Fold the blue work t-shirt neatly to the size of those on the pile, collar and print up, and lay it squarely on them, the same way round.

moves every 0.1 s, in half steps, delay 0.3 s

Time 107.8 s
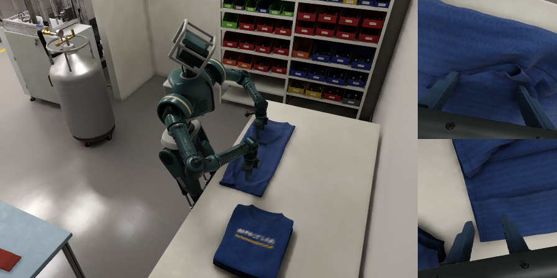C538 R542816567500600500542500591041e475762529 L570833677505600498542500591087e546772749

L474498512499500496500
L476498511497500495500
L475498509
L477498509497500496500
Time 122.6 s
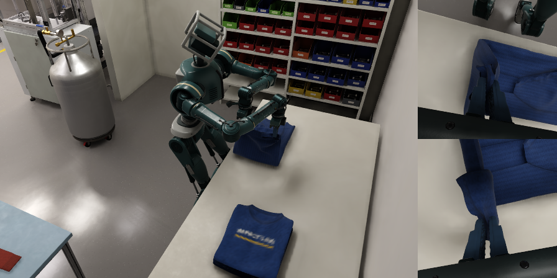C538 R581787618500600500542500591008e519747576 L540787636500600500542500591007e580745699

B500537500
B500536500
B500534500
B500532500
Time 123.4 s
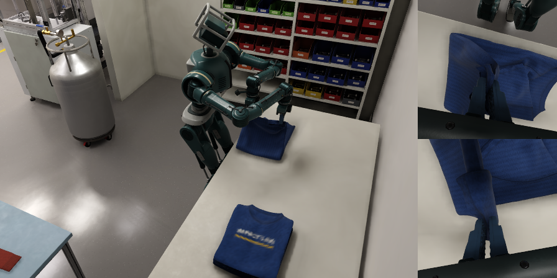C538 R593787645500600500542500591008e532747605 L552787663500600500542500591007e593745727

B500516500
B500512500
B500508500
B500504500
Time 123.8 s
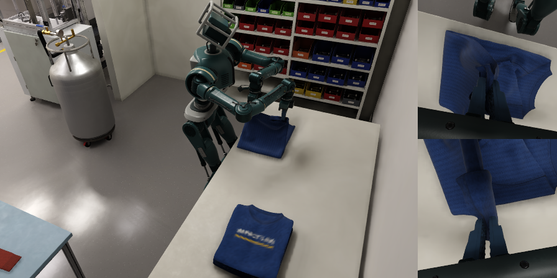C538 R598787656500600500542501591008e536747614 L557787674500600500542500591007e597745736

hold
hold
hold
hold
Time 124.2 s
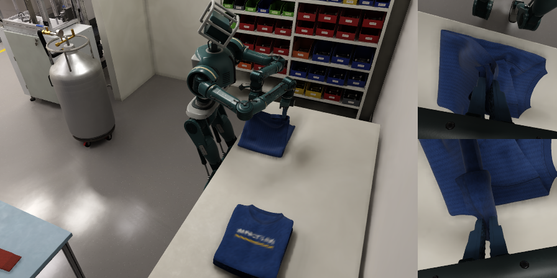C538 R600787659500600500542501591008e538747618 L559787677500600500542500591007e599745740

hold
hold
hold
hold
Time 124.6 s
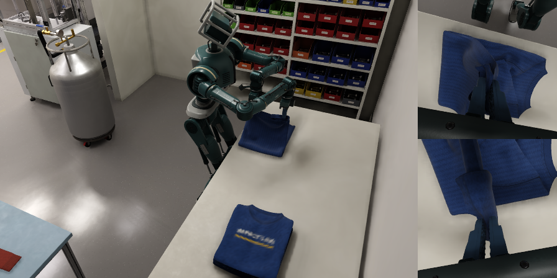C538 R600787659500600500542500591008e538747618 L559787677500600500542500591007e599745740

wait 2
R503506504498500500500 L501506504498500500500
R504514509496500501500 L504512509495500503500
R505520513494500501500 L507518513493500504500
R507522515492500502500 L507522515493500504500
R508524517492500502500 L508526517493500504500
R508528519491500504500 L508526519491500504500
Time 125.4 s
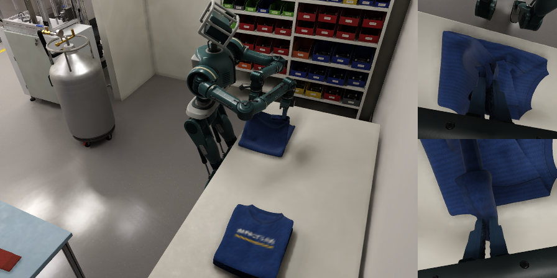C538 R600789660499600498542502591008e539748619 L559789679499600498542503591007e600746742

R510532520490500502500 L510530520489500504500
R511534522488500502500 L511532522487500507500
R511536522488500502500 L511534524487500507500
R511536524489500504500 L511536524487500507500
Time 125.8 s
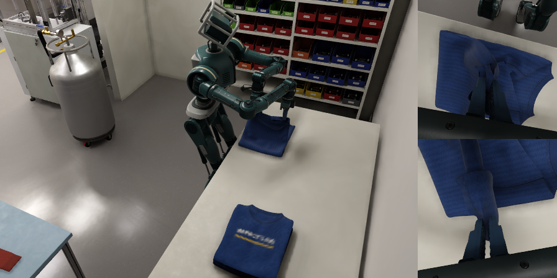C538 R602794663498600492542508591008e542749623 L561793682496600492542508590007e602751749

R512538526488500502500 L512538526485500507500
R512540526488498502500 L512538526485500507500
R513540526486498503500 L512538526485500505500
R513538526486500503500 L512538526487500505500
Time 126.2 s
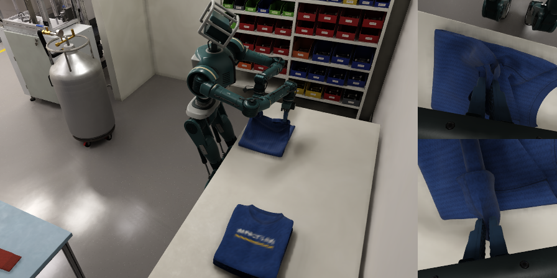C538 R604802669495598483541518589008e547752630 L563802687491598482541520589007e603757762

R512538526489500504500 L512536526487500507500
R511540524489500504500 L512536526485500507500
R511538524488498502500 L511536524487500507500
R511534522488498502500 L511534522487500505500
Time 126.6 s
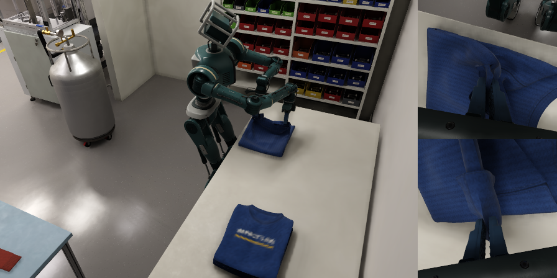C538 R607810674493597475541526588008e551754640 L566809692488595473540530586007e602763776

R511532522490500502500 L510530520489500504500
R510530520492500502500 L508528521489500504500
R508526517492498502500 L508526517491498504500e488500539
R507524515492498502500 L507524515491498504500
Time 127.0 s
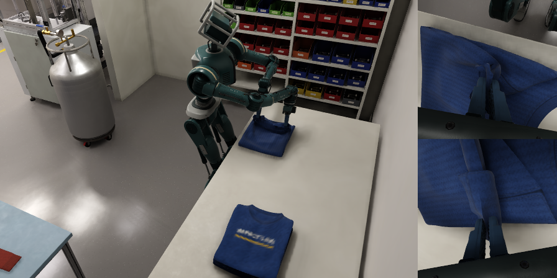C538 R609818679490594467539534585008e554757652 L568817697483591463539540583007e599767790

R507520513494500501500 L507518513493500504500
R504516511496500501500 L504514511495500503500
R503508505 L503508505
hold
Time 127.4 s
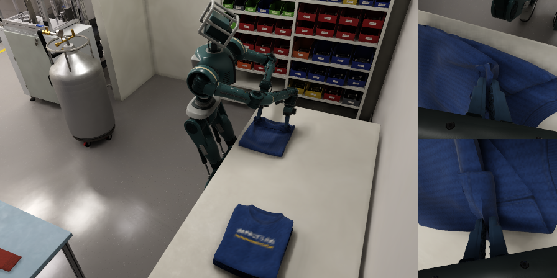C538 R611824683489591460538541583008e555759662 L570823702480588456537548580007e596768799

hold
hold
R501502504502500498500 L501502504504500499500
R504502507507500496500 L504502507507500496500
R504504509511500496500 L504502509511502494500
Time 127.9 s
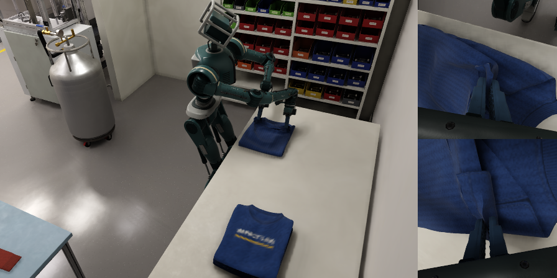C538 R612826684489591459538542583008e556760666 L570824703479587455536550579007e595768801

R506504511513500495500 L504504509515502493500
R507504513515502495500 L504504511517500492500
R507504513515502495500e498498482 L506504511515500493500
R504504511513500495500 L504502509513500495500
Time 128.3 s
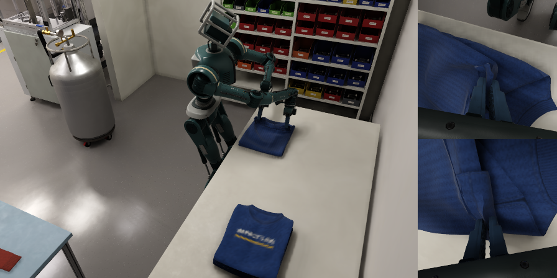C538 R612826685491593463539537584008e555760664 L571825704481589459538545581007e595768800

R504502509509500496500 L504502507511500496500
R501500506506500499500 L503502505
R501500504
hold
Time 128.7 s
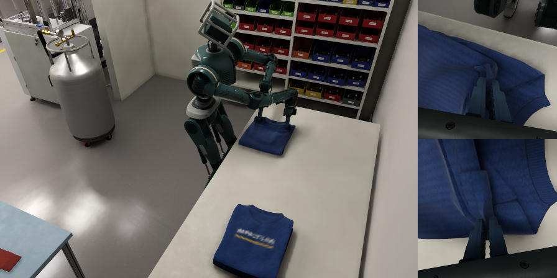C538 R613827688494596473540527587008e555760661 L572825706486594469540534585007e597767796

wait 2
R500500500
R500500502502500498504 L500500502504500499504
R503500504507500496500 L501498504509500496500
R503498504509500496511 L503498505513500493511
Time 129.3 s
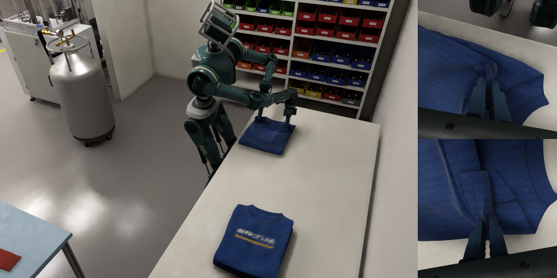C538 R614827689494597476541524588008e555761660 L572826707487595472540531586007e598767795

R503498504509500496500 L503498505513500493500
R504500507511500496514 L503500505513500493514
R504500507511500496500 L503498505513500493500
R503498505511500494514 L503498505515500495514
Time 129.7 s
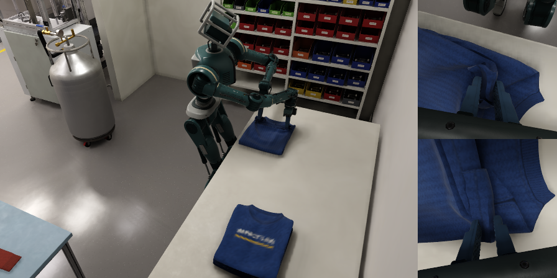C538 R614827690497598480541519589023e554761658 L573825708490597478541524588022e598767793

R501498506511500494500 L502500508515500495500
R501500504507500496500 L501500506511500496500
hold
R502496502502500500500 L500496500502500498500
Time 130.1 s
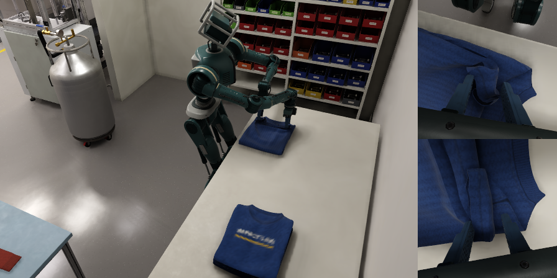C538 R615826691501599489541510590045e553762654 L573825709494599488542513590045e600766788

R500490500504500499500 L500490500504500497500
R500484498505500497500 L500484500507500496500
R500478498507500496500 L500478500509500496500
R500474502507500496500 L500474500509500496500
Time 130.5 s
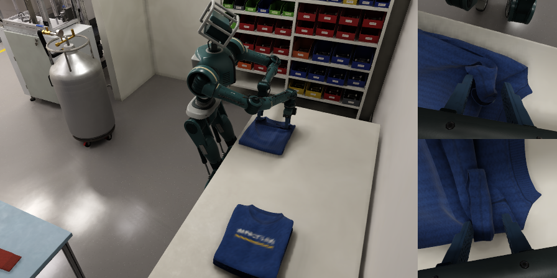C538 R615826692502600492542507591045e553763652 L573825710497600492542509590045e601766785

R500472500505500497500 L498472500507500496500
R499472496504500499496 L497474496506500499496
R496470489 L496474489502500500500
R490472482503500504494 L492476479500500500491
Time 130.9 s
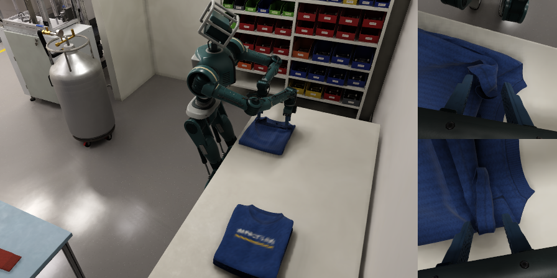C538 R615822691504600496542502591045e552762648 L573820710499600498542502591045e602764781

R487474474503500505500e494484471 L486478472
R485480468501500506495 L486484470500500500495
R488484472501500506500 L488488474e501492463
R492488481 L492492481
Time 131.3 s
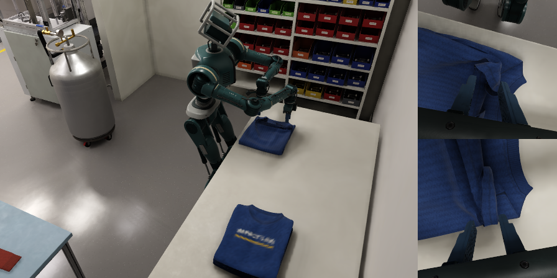C538 R613815689503600499542500591035e551760644 L572814707500600500542500591035e603762776

R496494491 L496496491
hold
hold
hold
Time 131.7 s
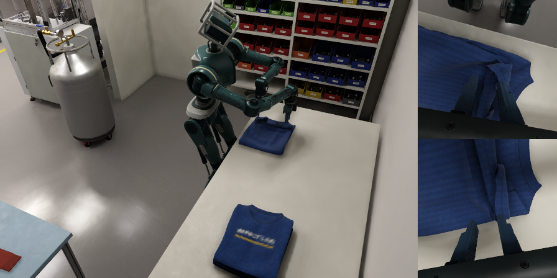C538 R611812683500600500542500591030e550758639 L570812702500600500542500591030e603761770

R499510494500500500490 L497510495500500500490
R498520488500500500479 L494520491500500500479
R496528482 L492526489
R496530480500500500484 L492528489500500500480
R496532482 L492532489
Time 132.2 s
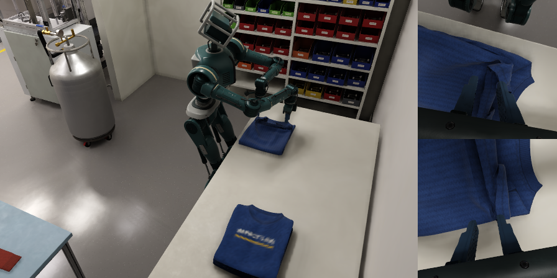C538 R611812683500600500542500591030e549758639 L570812702500600500542500591030e603761769

R497532486 L494532491
R498532492 L497532495
R500532498 L500532498
R500532500 L500532500
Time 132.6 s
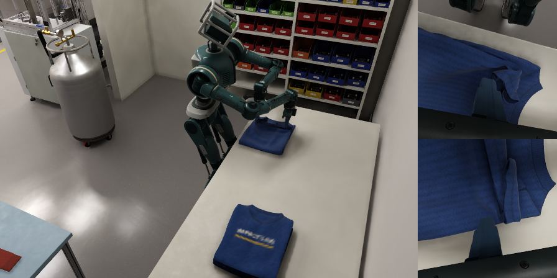C538 R611819679500600500542500591000e547761637 L568819699500600500542500591000e602764766

R500530500 L500530500
R500528500 L500528500
R500524500 L500524500
R498522500 L500522500
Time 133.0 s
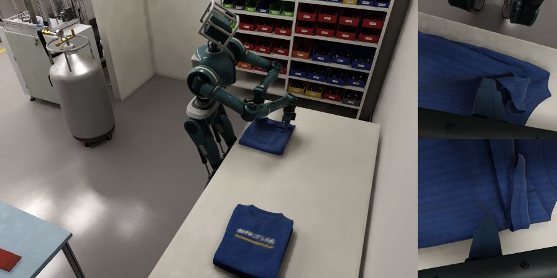C538 R610825678500600500542500591000e546764638 L567825698500600500542500591000e600768766

R500516502 L500518502
R504510507 L502510508
R507504513 L507502513
R508500517 L508500517
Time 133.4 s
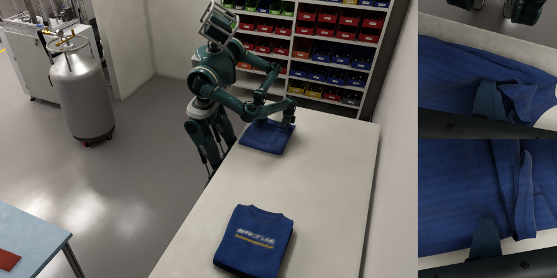C538 R610831678500600500542500591000e546767639 L567831698500600500542500591000e599770767

R510498518500500498500 L510500518e506490519
R510498520 L510500520
R511500522502500498500 L511498522
R511500522 L509500523
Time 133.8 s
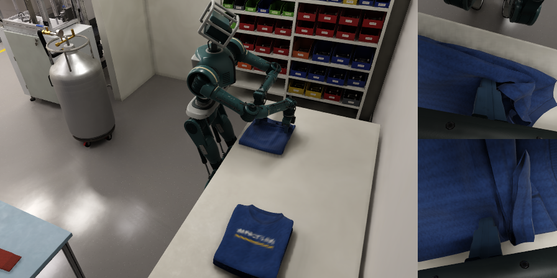C538 R611832681500600500542500591000e547767642 L568832701500600500542500591000e599770769

R511500522502500498500 L511500522
R511500524 L511500522
R511500524501502496500 L511500524
R511500524e508494517 L511500524
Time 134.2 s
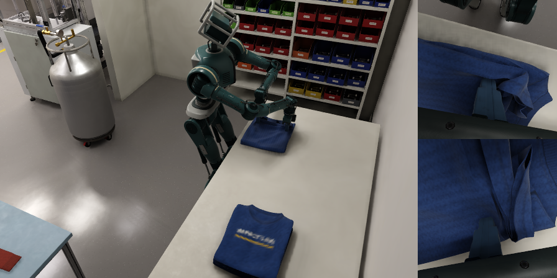C538 R613832685501600500542499591000e549767645 L571832705500600500542500591000e600769774

R511500524502500498500e510492520 L511500524
R513500526501498496500 L511500524
R511502524 L512502526
R511502524501500496500 L512502526
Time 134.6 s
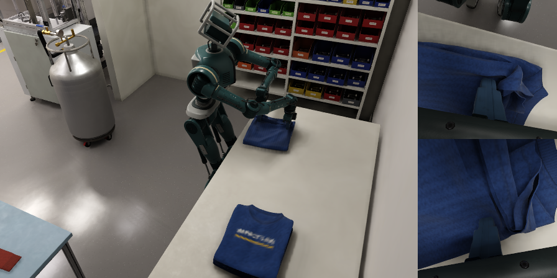C538 R616832690504600501542498591000e550767650 L573832710500600500542500591000e600768780

R513500524 L511500524
R512500526503500495500 L511500522
R511500524503500495500 L511500522
R511500522503500495500 L511500522
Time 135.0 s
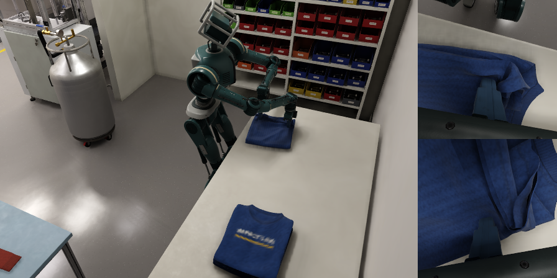C538 R618832695505600501542497591000e552766654 L575832715500600500542500591000e600766786

R511500522 L511500522
R510500520501502496500 L511502522
R510500520503502495500 L508502521
R510502518503500495500 L508500519
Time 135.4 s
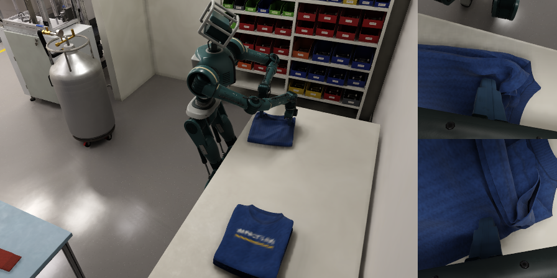C538 R620832700509600503542493591000e552766658 L577832720500600500542500591000e600765792

R508502519503500495500 L508500517
R508500517501500496500 L508500517e499488516
R507498513501500496510 L507500515500500500510
R503492505502500498507 L504490507500500500507
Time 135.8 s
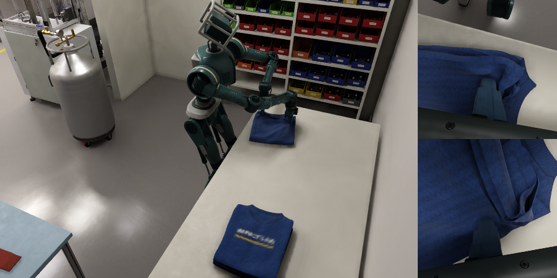C538 R623832705512599505542490590000e553766662 L579832725500600500542500591000e599764797

R500482498500500500510 L500480498500500500511
R496470493498500500500 L496470491
R496464489496500501509 L496464489500500500515
R495458487496500503500 L495460487
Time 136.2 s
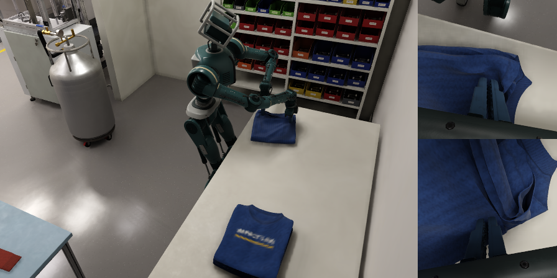C538 R624832708514599506542488590010e553766663 L581832728500600500542500591006e598762799

R493456487496500503507 L493456487500500500507
R493458487496500503500e506474480 L493458487
R494464489496500503504 L494462489502500500504
R496468491 L496468491
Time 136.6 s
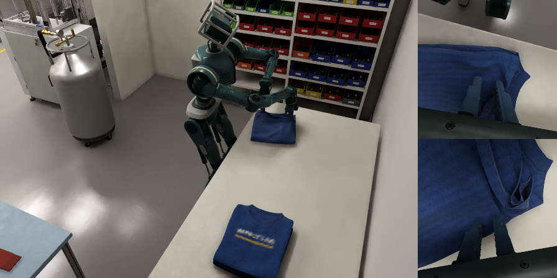C538 R623826706514599504542490590019e554763659 L580826726500600500542500591019e600759798

R496474493498500500500 L496476493
R499486494498500500500 L499486494
hold
hold
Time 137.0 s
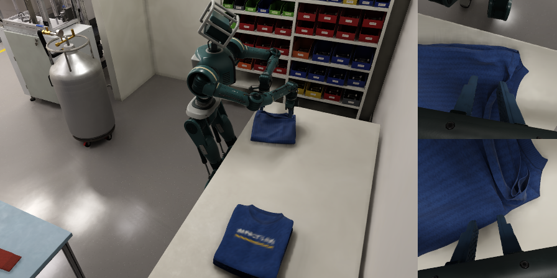C538 R622816703512599502542493591030e555759656 L579816723500600500542500591030e602757794

hold
R493500487498492502504 L501500506500502500500
R487500474496484503509 L504500511
R485500466496480503500 L505500515500504500500
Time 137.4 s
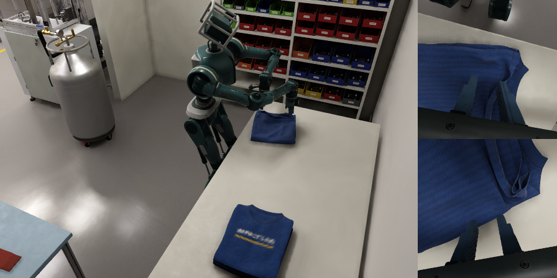C538 R621814702512599501542494591030e555758655 L579814722500600500542500591030e602756794

R483500467496478503505 L505500515500506500503
R483500467496476503500 L505500515500506500500
R483500467496476503505 L505500513500506500500
R483500467497476505500 L504500511500508500500
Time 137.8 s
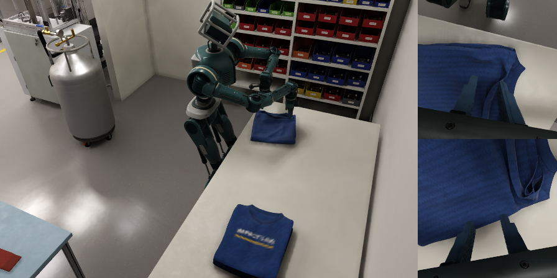C538 R619814697510599500531497595043e554758651 L579814725500600500544500590030e602756796

R483500467497474505504 L505500513500510500503
R481500467496474503500 L505500513500510500500
R479500468496474503505 L504500511500510500500
R475500466497472505500 L504500509500512500500
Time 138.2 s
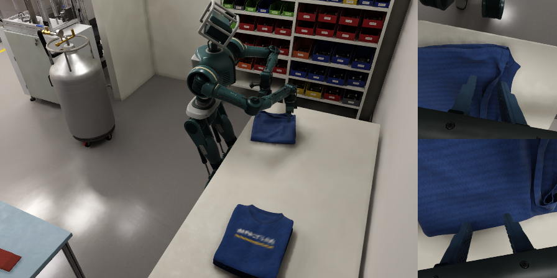C538 R615814690508600499514500599052e551758644 L580814727500600500549500587036e601755799

R469500468499470504505 L504500507500512500503
R463500469499468504500e479492457 L503500505500512500500
R461500471499468504505 L503500504500514500500
R462498475498468502500 L502500502500516500500
